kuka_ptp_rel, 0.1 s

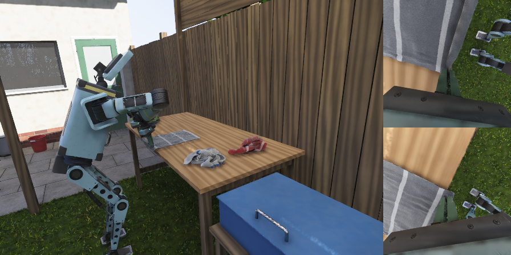R joints 127 32 -124 137 64 -71 163, 350 -149 253, 21 -6 -98, -78 -61 -13, 4. L joints 94 34 -88 132 63 -95 6, 350 106 254, 12 0 -99, -99 0 -12, 4. Torso joints 420. Base. Camera -77 -1577 776, 45 85 -28, 87 -48 -6

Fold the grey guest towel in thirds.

R: PTP_REL {A1 -1.60, A2 0.52, A3 0.53, A4 0.05, A5 -1.28, A6 -0.62, A7 -0.62}
L: PTP_REL {A1 -0.52, A2 0.00, A3 -0.65, A4 0.11, A5 -1.27, A6 0.29, A7 0.27}
L: GRIP(3.7)
